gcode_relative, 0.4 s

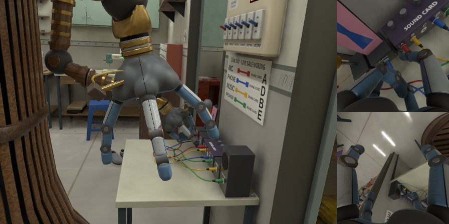R 398 -459 1048, 25 0 -97, 1 100 0, 195, tips 0 -110 179, 109 0 179, 0 109 179, -109 0 179. L 600 121 824, 67 -11 -74, -1 -99 14, 46, tips 0 38 177, -27 0 110, -1 -27 179, 15 0 140. Base. Camera 356 -945 1248, 11 96 -26, 99 -10 4

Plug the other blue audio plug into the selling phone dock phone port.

T2 G91 G1 X-8.0 Y2.0 Z-3.2 A0.0 B0.0 C0.0 S44.9
T2 M100 (middle) 1.3 -0.6 0.8
